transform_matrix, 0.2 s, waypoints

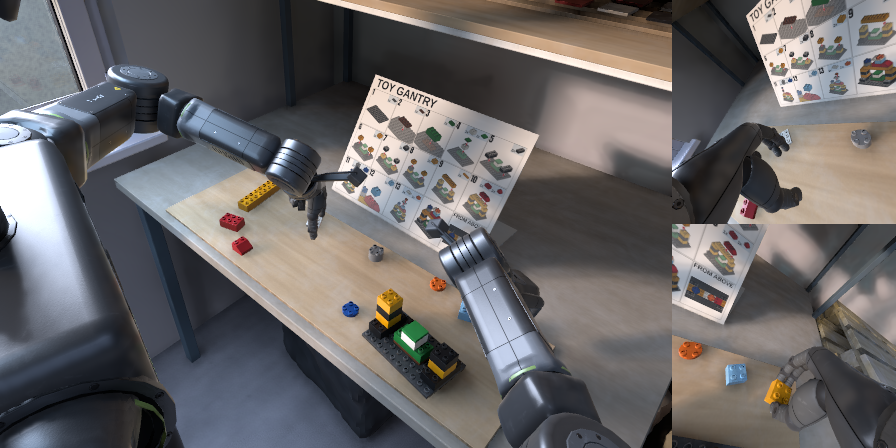R 585 -64 81, 2 0 -100, 99 -12 2, 26, tips 15 25 124, 23 66 125, 6 66 125, -10 41 57, -22 41 51. L 453 299 105, 1 -1 -100, -62 -78 0, 54, tips 15 -12 125, 24 -81 125, 6 -81 126, -10 -40 66, -21 -39 60. Base. Camera 73 -343 705, 43 64 -63, 83 -56 0
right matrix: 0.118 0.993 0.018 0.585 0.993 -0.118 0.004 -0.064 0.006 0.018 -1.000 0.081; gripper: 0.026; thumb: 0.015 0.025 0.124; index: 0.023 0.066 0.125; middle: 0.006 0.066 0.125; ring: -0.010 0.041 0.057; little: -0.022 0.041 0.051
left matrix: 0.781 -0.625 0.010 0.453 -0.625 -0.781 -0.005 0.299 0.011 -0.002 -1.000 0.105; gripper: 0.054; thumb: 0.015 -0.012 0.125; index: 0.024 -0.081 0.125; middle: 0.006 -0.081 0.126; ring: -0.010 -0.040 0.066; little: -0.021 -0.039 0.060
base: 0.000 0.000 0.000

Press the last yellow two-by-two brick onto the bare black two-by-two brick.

right matrix: 0.029 1.000 0.011 0.533 1.000 -0.029 0.011 -0.063 0.012 0.011 -1.000 0.101; gripper: 0.011; thumb: 0.018 0.049 0.117; index: 0.022 0.054 0.122; middle: 0.005 0.054 0.120; ring: -0.010 0.042 0.056; little: -0.021 0.041 0.052
left matrix: 0.879 -0.478 0.007 0.453 -0.478 -0.879 -0.001 0.342 0.007 -0.003 -1.000 0.099; ring: -0.010 -0.041 0.066; little: -0.021 -0.039 0.059
